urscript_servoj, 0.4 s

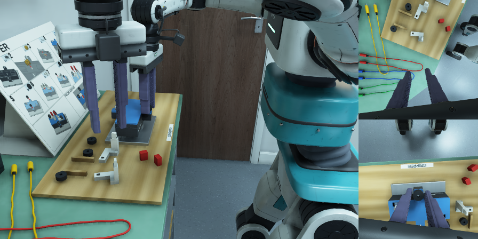R joints 94 17 -94 92 -86 87 -97, 451 -30 91, 0 0 -100, 15 99 0, 31. L joints 132 53 -124 100 -66 88 -17, 451 301 210, 0 0 -100, -84 -54 0, 34. Torso joints 372. Base. Camera 278 780 469, 9 -89 -45, -99 -11 3
servoj([1.6370, 0.2998, -1.6423, 1.6034, -1.5087, 1.5145, -1.6863]) # right
rq_move(193) # right
servoj([2.3017, 0.9183, -2.1565, 1.7454, -1.1572, 1.5302, -0.3049]) # left
rq_move(187) # left
set_torso([0.372])
set_base([0.000, 0.000, 0.0000])

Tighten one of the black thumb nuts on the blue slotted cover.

servoj([1.6332, 0.2998, -1.6369, 1.6028, -1.5120, 1.5190, -1.8659]) # right
rq_move(254) # right
set_base([0.000, 0.000, 0.0001])
